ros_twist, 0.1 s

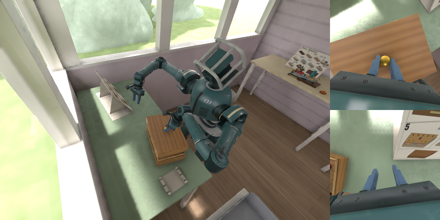R 413 -372 154, 20 6 -98, 29 -96 0, 40. L 356 0 191, 28 -29 -92, -71 -71 1, 27. Base. Camera 723 483 949, -41 -58 -70, -86 51 8

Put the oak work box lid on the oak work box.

right_twist: {linear: {x: 0.000, y: 0.000, z: 0.000}, angular: {x: 0.00, y: 0.00, z: 0.00}}
right_gripper: {position: 0.040}
left_twist: {linear: {x: 0.002, y: 0.001, z: -0.035}, angular: {x: 0.05, y: 0.01, z: -0.04}}
left_gripper: {position: 0.000}
cmd_vel: {linear: {x: 0.000, y: 0.000}, angular: {z: 0.00}}
